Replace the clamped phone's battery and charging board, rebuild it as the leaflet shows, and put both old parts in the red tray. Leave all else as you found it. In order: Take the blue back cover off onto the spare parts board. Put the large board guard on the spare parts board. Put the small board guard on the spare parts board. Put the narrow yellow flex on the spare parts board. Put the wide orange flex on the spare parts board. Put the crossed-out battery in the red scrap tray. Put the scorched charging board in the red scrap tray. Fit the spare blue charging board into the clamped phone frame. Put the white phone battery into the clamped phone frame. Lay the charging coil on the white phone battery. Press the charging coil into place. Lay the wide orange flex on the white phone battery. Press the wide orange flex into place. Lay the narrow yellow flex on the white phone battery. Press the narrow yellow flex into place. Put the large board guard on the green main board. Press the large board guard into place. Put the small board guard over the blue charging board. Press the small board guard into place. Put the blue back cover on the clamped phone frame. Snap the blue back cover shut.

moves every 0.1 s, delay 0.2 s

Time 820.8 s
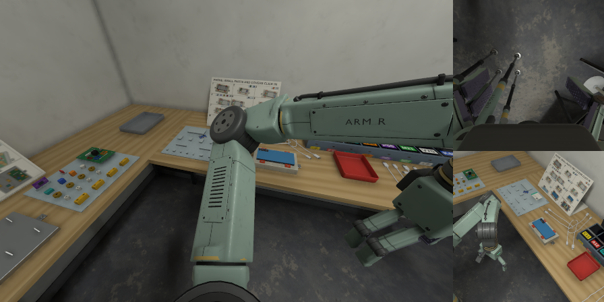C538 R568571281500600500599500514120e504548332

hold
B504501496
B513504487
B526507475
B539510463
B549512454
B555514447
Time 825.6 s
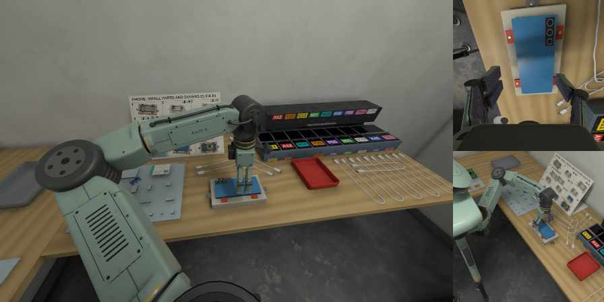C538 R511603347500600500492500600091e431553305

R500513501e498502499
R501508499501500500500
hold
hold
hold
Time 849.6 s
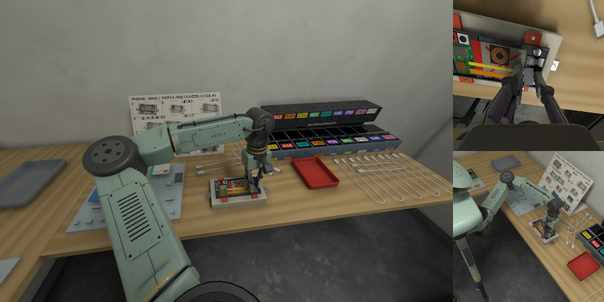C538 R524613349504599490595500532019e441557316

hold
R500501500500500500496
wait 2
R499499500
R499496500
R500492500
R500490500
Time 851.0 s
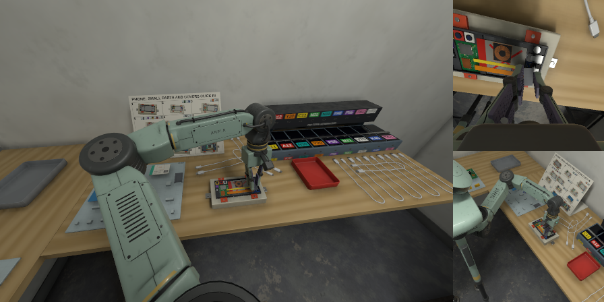C538 R524610349504599490595500532016e441555315

R493486501500501500500
R485492501
R476497501499502500500e484500486
R469500501499503500500e480502482
R459502501500503500500e476506478
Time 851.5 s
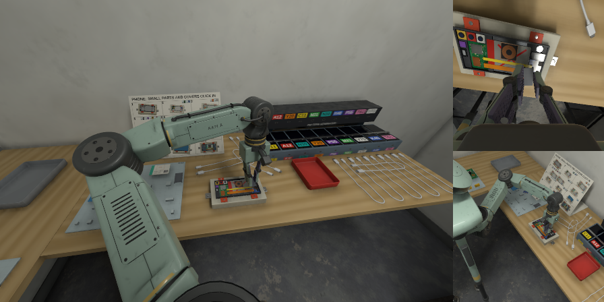C538 R519605349504599490595499531016e437554311

R451503502500503500500e472510473
R448504502500504500500e473510471
R448504502499504500500e476511472
R448503503499504500500e478510472
R448503502500504500500e483498471
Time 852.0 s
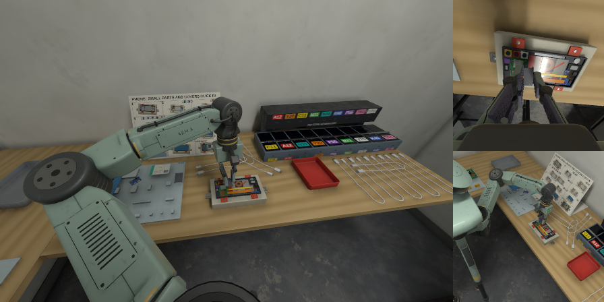C538 R498606350504599490597499526016e426557300

R448503502500504501500e486489469
R449503502500504501500e488495473
R450503503500504500500e489504478
R453504502500503500500e490507481
R462507501500503500500e493507486
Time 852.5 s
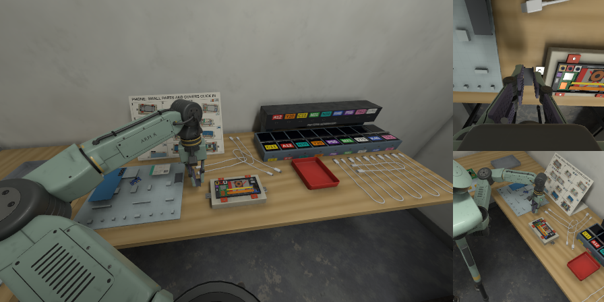C538 R470608351504599489598499518016e416558284

R473512501500502501500
R484518501
R494521500
R499519500500501500500
R500515500
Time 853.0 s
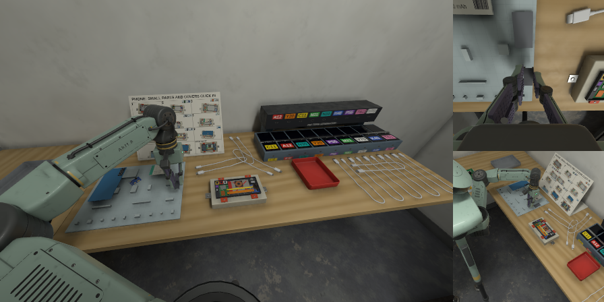C538 R452613352503599488599498514016e413562277

R501509500500500500500
R500505500
R500503500
hold
hold
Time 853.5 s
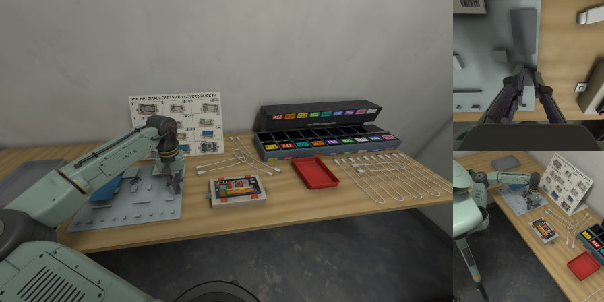C538 R451620352503599488599498513016e412566277

R500500500500500500510
R500500500500500500507
hold
hold
hold
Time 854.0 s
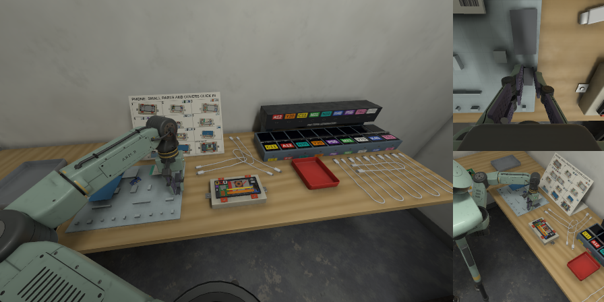C538 R451621352503599488599498514023e412567277

hold
R500493500e501493500
R500484500
R502476500
R505473500501500500500
R516479500504501501500
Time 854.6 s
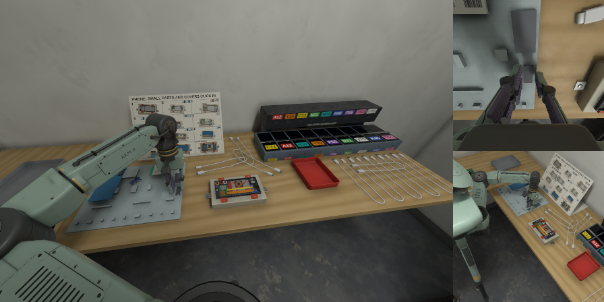C538 R451616352503599488599498514023e412564277

R528489500508502502540e502491500
R539496500511503502540e502493501
R546498499512503502540e503494504
R549498499513503502540e505493508
R549498499513503502540e506493511
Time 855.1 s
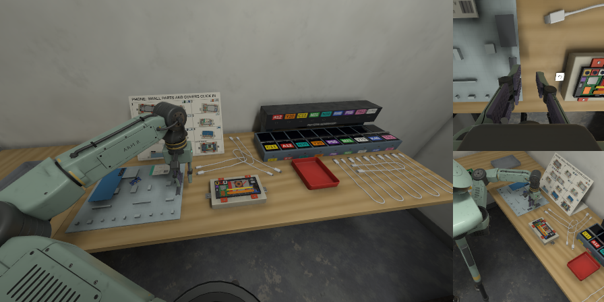C538 R462609352501600499599500511029e413560278

R549498499513503502540e508492515
R550498499514504502540e511490519
R549498499514504502540e514488522
R547498499513503501532e517488524
R541499499511503501500e518489523
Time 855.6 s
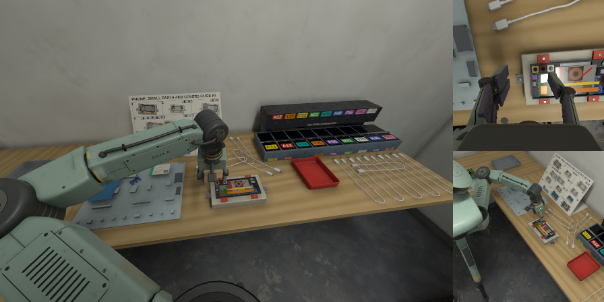C538 R489608352496597524600503505072e418554285

R534500500509503501500e518490521
R525506500507502501500
R515513500504501500500
R506514500
R501512499
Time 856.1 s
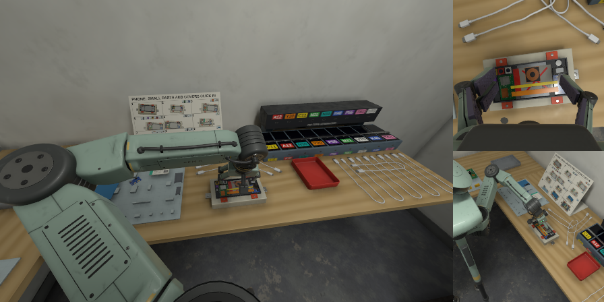C538 R510608351494590542600506501104e427548297

R500507499
R500502500500500500500
R500500500
hold
hold
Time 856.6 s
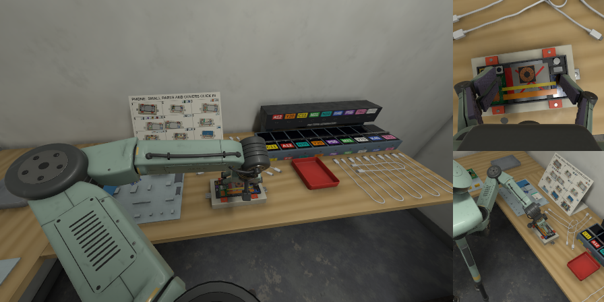C538 R511613351495590544600505501104e428551299

hold
R499503501
R499507501
R500508501
R500506500
R500504500
R500502500500500500496
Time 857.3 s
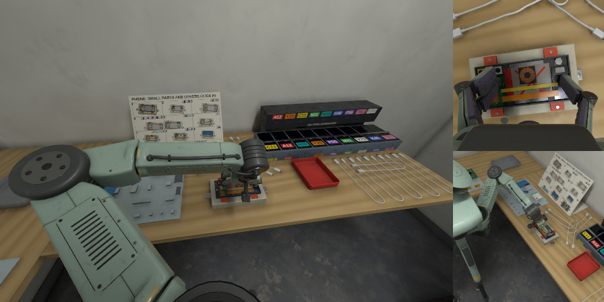C538 R511616351495590543600505501104e428552300

R500501500
hold
R500501500
R500501500500500501490
hold
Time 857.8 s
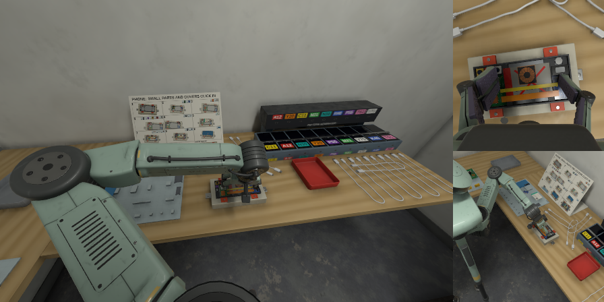C538 R511616351495590544600505501101e428552300

R500502500500500500500
hold
hold
R500502500500500500490
hold
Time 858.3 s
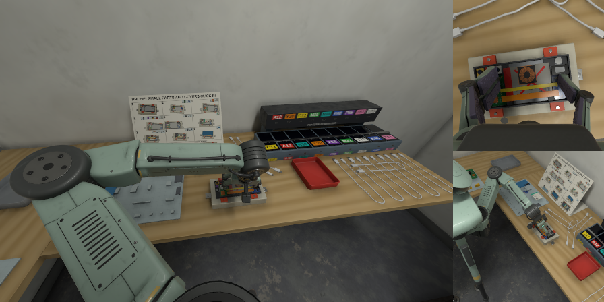C538 R511616351495590544600505501098e428552300

hold
R500501500
R500500500
R500499500
R500498500
R500497500
R500497500500500499500
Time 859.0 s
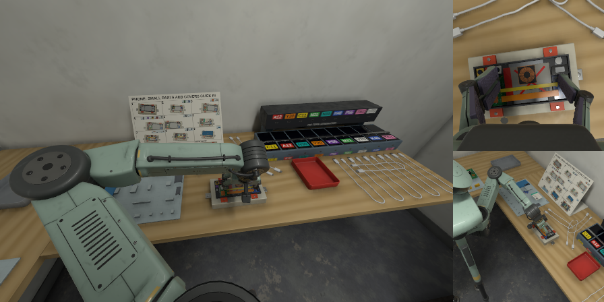C538 R511616351495590544600505501098e428552300

R500497500
R500497500500500500508
R500496500
R500495500e500494498
R499496500
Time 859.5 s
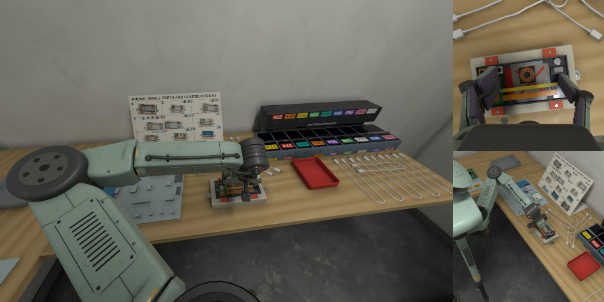C538 R511614351496590544600505500099e427551299

hold
R500500500
hold
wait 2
R500493500
R499486500
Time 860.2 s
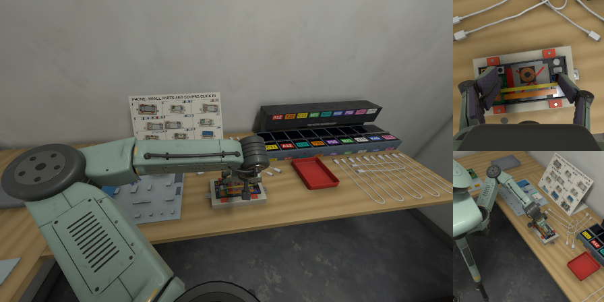C538 R511613351495590544600505501099e427550299

R493486500
R485491500
R476496499
R468500498e479508469
R458501498e475511459
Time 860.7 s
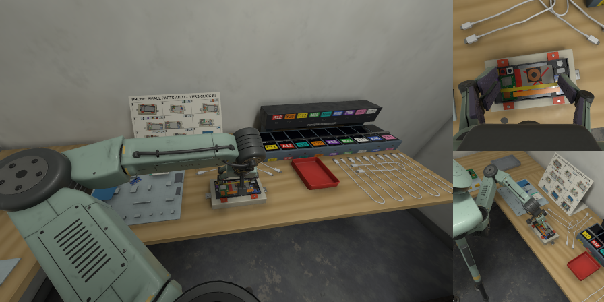C538 R507607351496590544600505500099e425550295

R451501498e475514453
R448501498e477517451
R448502498e481517451
R448502497e485516452
R448501497e489516455
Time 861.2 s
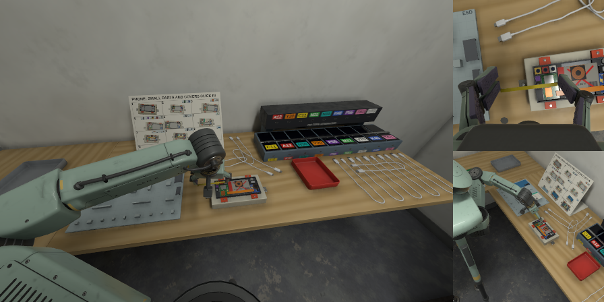C538 R479608350496590544600504500099e411558267

R448501498e493515459
R447502498e496515463
R447501498e497515465
R448501497e499514469
R454502497e501510477
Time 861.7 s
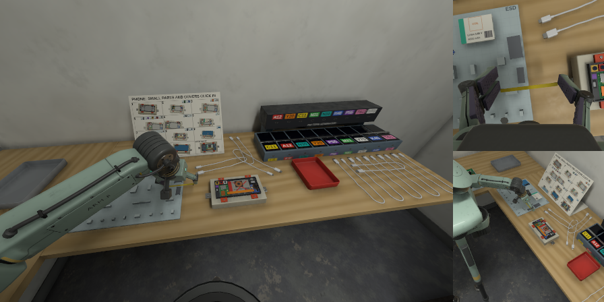C538 R454608349496590544600504500099e407566249

R459504498e501508481
R471510499
R482516500
R492522500
R498523500
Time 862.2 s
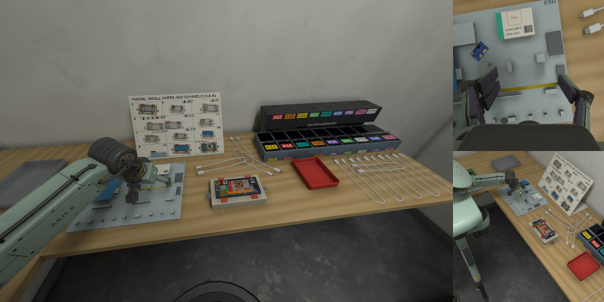C538 R432613347496590544600505500099e407574236

R500520500
R500514500
R501509499
R501505500
R500503500
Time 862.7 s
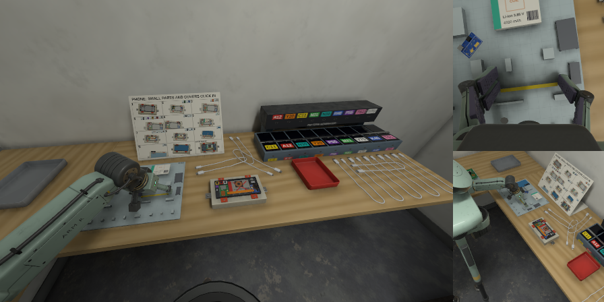C538 R431622347495590544600505501099e407579235

hold
R500501500
R500501500500500500510e500497499
R500501500500500500506
hold
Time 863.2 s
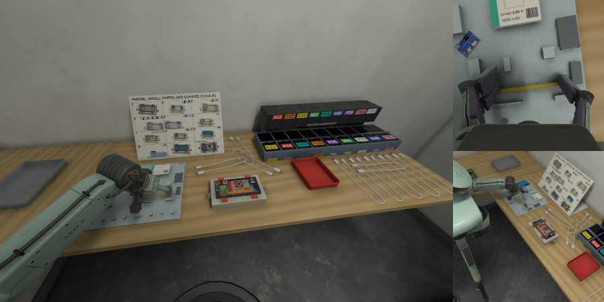C538 R431623347495590544600505501099e407580235

hold
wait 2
R500492500
R500484500
R500476500
R502471500
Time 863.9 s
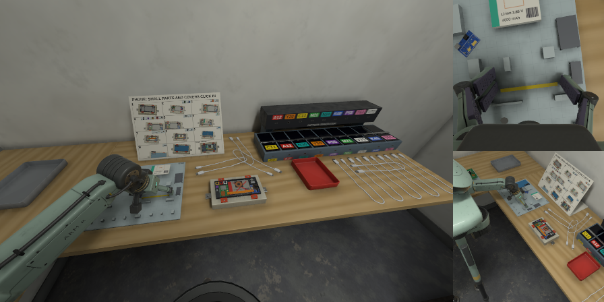C538 R431622347495590544600505501105e407579235

R511475500e500483504
R522483500e500485508
R534492501e500487515
R543497501e499490519
R549499500e500487524
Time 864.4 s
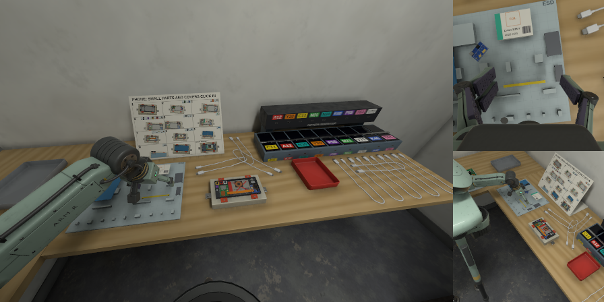C538 R436609347495590544600505501105e407571237

R550499500e501487529
R550499500500501500500e502487532
R551499500e505485537
R549499500e507485539
R550499501e510484543
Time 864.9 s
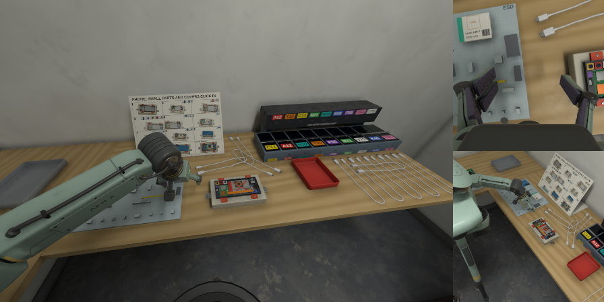C538 R462608347495590544600506500105e407564252

R550499501e515482546
R552499500e518482548
R551499500e522483548
R548499500e525484546
R542499500500501500500e525486540
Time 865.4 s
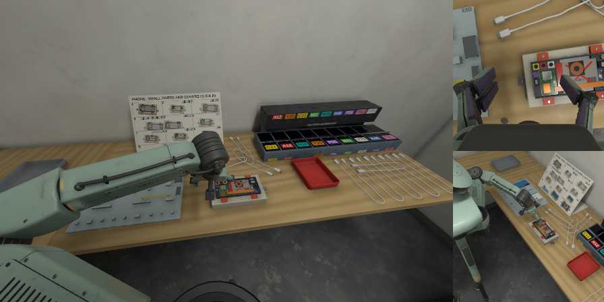C538 R492608348495590544600506500105e417552281

R535501500e523490533
R526507500e517496524
R516512500
R507514500
R502512500
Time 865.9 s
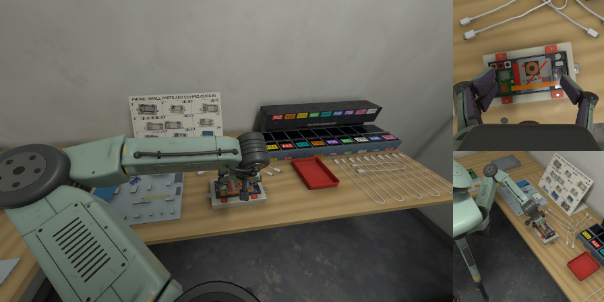C538 R510609348495590544600506500105e427547296

R499507500
hold
hold
hold
hold
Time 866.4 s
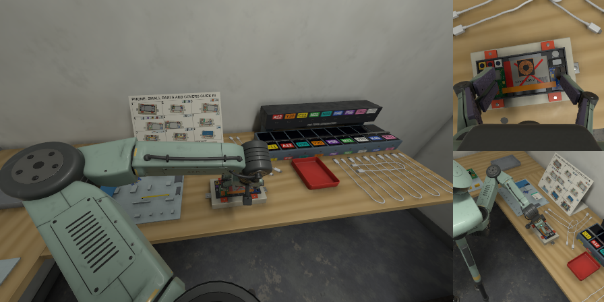C538 R512613348495590544600506499105e428549298

R500504500
R500507500
R500508500
R501507500
R500506499499500500500
R500505499499500500495
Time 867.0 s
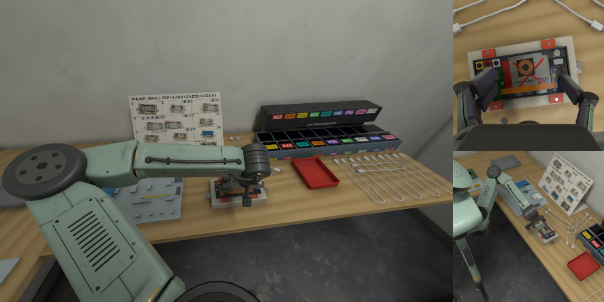C538 R512616348495589544600505499105e428550299

R500504499
R500503499499501501500
hold
R500504500500500501500
hold
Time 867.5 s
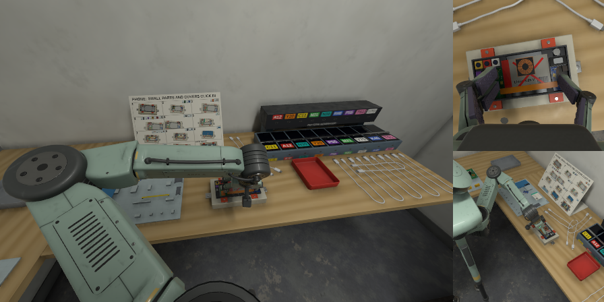C538 R512616348496590544600506499101e427551299

R500503500500500500489
hold
hold
hold
hold
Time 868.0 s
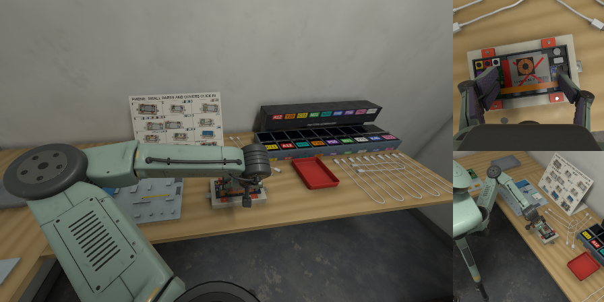C538 R512616348495590544600506499099e428551299

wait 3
R501503500
R501502500500500499500
R501501500
R501500500
R501499500
R500498500
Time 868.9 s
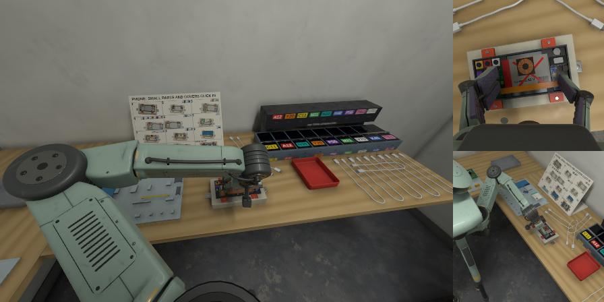C538 R512615348495590544600506499098e427551299

R500498501500500499500
R500497500500500499507
R501495500500500500500e500493498
R500494500e502493499
hold
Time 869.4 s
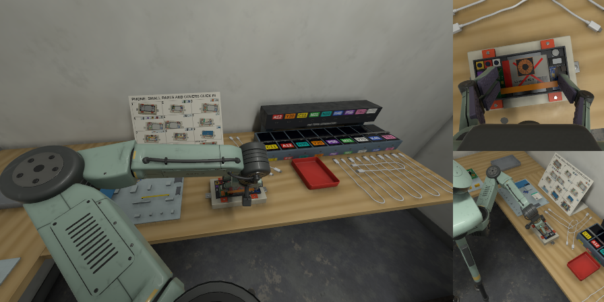C538 R512614347496590544600505499099e427550298

R500499500
hold
hold
R500493500
R498487500
R493487499
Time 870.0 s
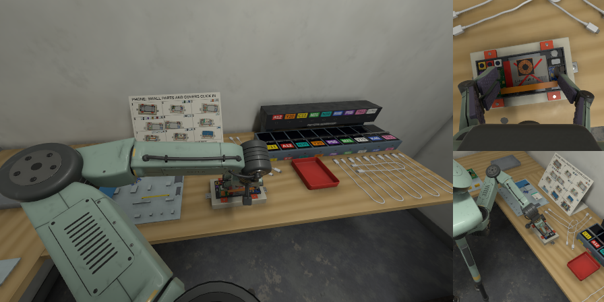C538 R512613348496590544600505499099e427549298

R486491498
R477495497
R469499496e479508468
R460501494e475511457
R453501493e474515449
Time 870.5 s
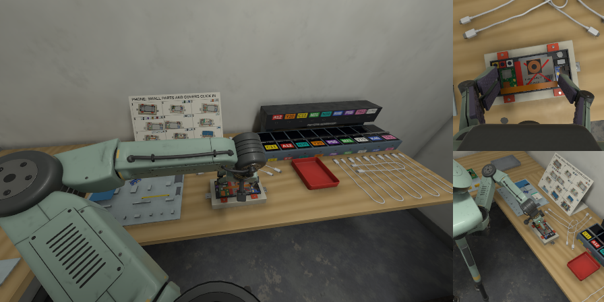C538 R506608347496590544600505499099e423550291

R450501492e476519445
R450501492e481520446
R449501492e486519446
R449501493e491519449
R449501493e495518451
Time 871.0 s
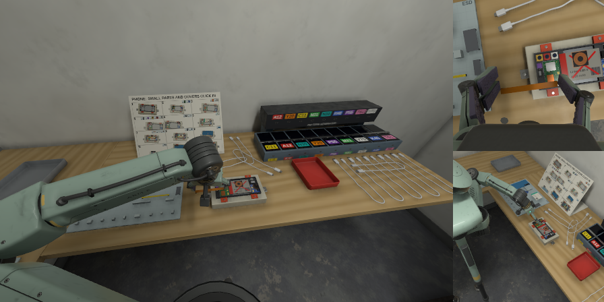C538 R479608342497590544600504498099e408561258

R449501493e498518454
R448501492500500501500e501517457
R449501492e503515462
R450501493e504513467
R450501493e505512472
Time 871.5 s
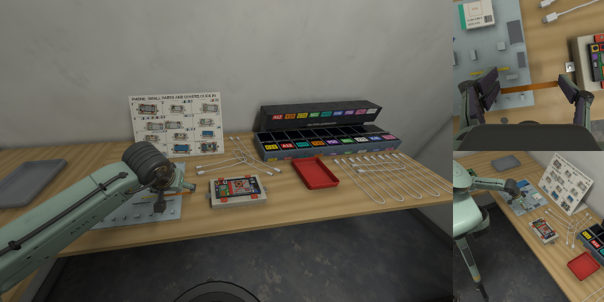C538 R454608339497590544600505498099e407569237

R453502493500499501500
R460503494
R473510496
R484517498
R492522499
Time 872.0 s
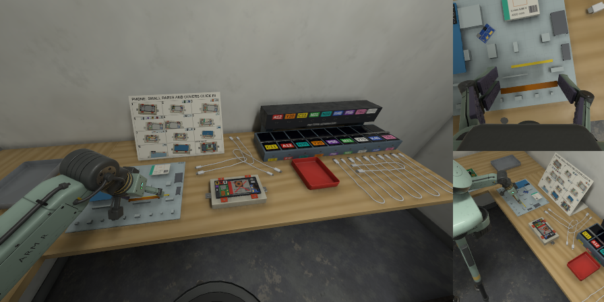C538 R428609335496590544600505498099e410577223

R498523499e500507496
R501519500e501506496
R500514500
R500509500
R500505500
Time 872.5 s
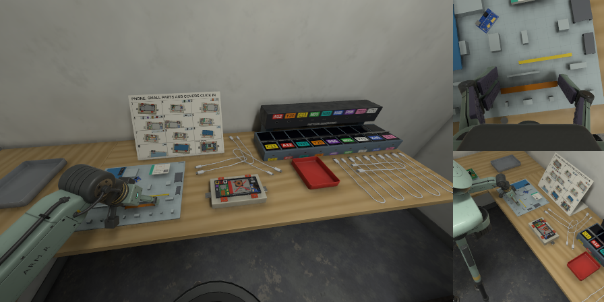C538 R424619334495590544600506499099e410581220

hold
R501502500
hold
R500501500500500500510
R500501500500500500505
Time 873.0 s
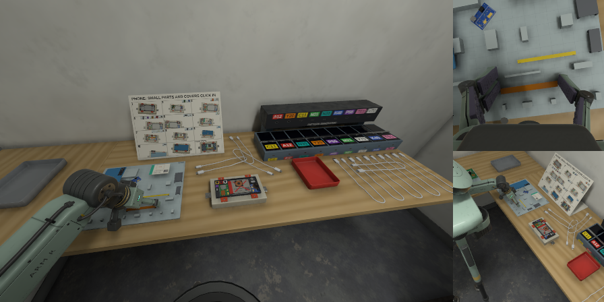C538 R424622334495590544600506499099e411583220

hold
hold
hold
hold
R500491500
R500482500
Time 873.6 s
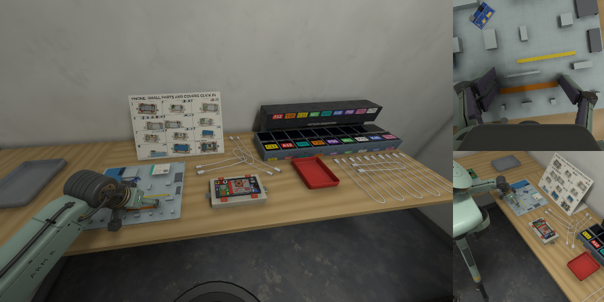C538 R424622334496590544600506499104e411584220

R500473500
R503470501
R514475503499500500500e497480509
R527486505498499500478e496479514
R540493508499498500500e495482521
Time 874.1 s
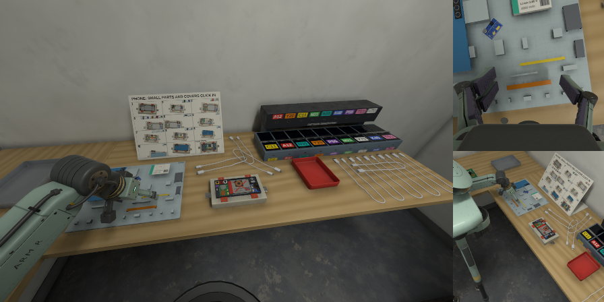C538 R427610335496590544600505499104e410577222

R549497509499497500500e495483530
R552498510498497500500e495479537
R553499510498497500500e497479544
R552498510498498499500e500479547
R553498510498498499500e503478550
